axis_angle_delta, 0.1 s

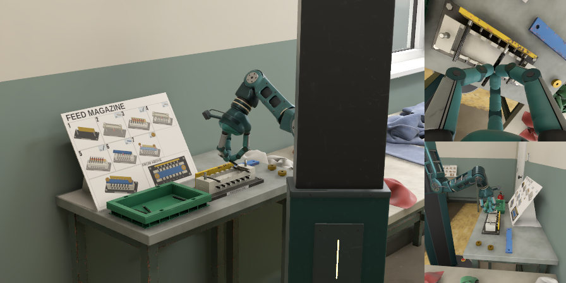R 336 259 105, 18 15 -97, 73 -68 3, 3, tips 0 -12 151, 8 4 150, -8 5 150. Base. Camera -1674 256 707, 96 3 -27, 3 -100 0

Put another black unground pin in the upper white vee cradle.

position: 2.5 -2.0 -1.6; rotation: -0.72 0.69 0.10 3.4; gripper: 0.0; thumb: 0.0 0.3 -0.1; index: -0.1 -0.1 -0.1; middle: 0.1 -0.1 -0.1
base: 0.0 0.0 0.0
